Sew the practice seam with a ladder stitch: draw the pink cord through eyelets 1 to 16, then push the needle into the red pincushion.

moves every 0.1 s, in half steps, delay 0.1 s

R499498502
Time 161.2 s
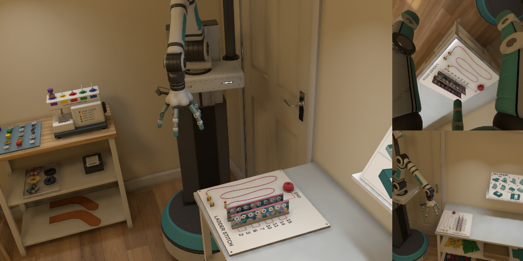C529 R470695619500600500600500508158t500410647i585472647m553573647r447573647l415472647e483574702

Ri502499499l498499499
Ri510497495l490497495
Ri519494489l481494489
Ri518494489l482494489
Ri516495489l484495489
Ri512496491l488496491
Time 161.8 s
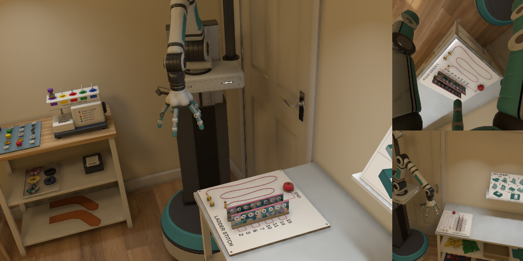C529 R470695619500600500600500508158t500410647i603466637m553573647r447573647l397466637e483574702

hold
hold
R501500506500504500500
R519506515500520500500t500504500m498497500r502497500
R542512528500540500500t500507500m496494500r504494500
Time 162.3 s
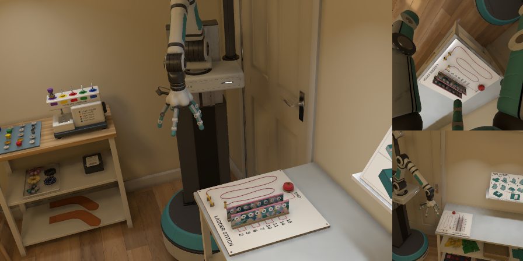C529 R471695619500600500600500504158t500410647i612463630m553573647r447573647l388463630e483574702

R563518540498560499500t500510500m494492500r506492500
R578522547498574499500t500510500m494492500r506492500
R581524549500578500500t500509500m494492500r506492500
R581526549501578498500t500507500m494492500r506492500
R579526548501578498500t500505500m494491500r506491500
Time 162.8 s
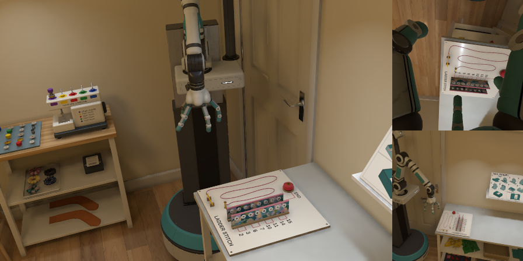C529 R491702631499600500583500444133t500425647i612463630m544560647r456560647l388463630e488572707

R577524548501578498500t500505500m494491500r506491500
R572522544498572499500t500506500m494491500r506491500
R558518536498558499500t500507500m493491500r507491500
R538510525501540498500t500508500m493491500r507491500
R516504512501520498500t500508500m493491500r507491500
